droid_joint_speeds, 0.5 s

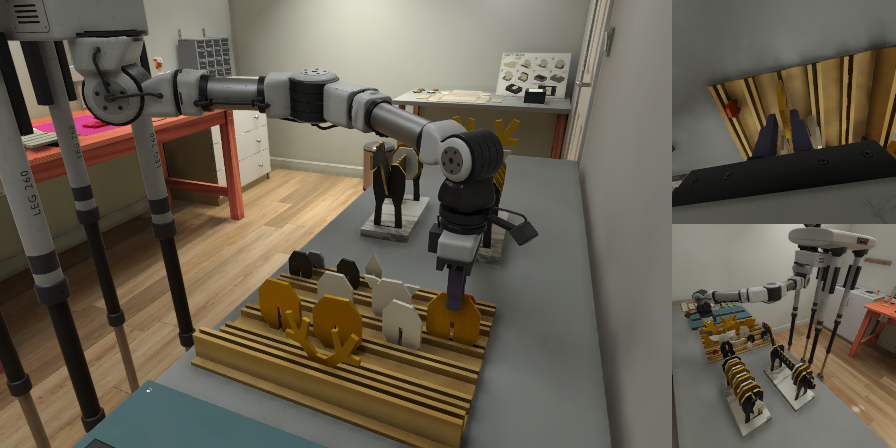R joints -29 89 96 64 89 84 -34, 885 -32 101, 0 0 -100, -2 -100 0, 18. Torso joints 676. Base. Camera 955 -640 493, -37 83 -41, 92 40 -2

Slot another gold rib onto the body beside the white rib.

[0.00, 0.00, 0.00, 0.00, 0.00, 0.00, 0.00, 1.00, 0.000, 0.000, 0.000, 0.000]
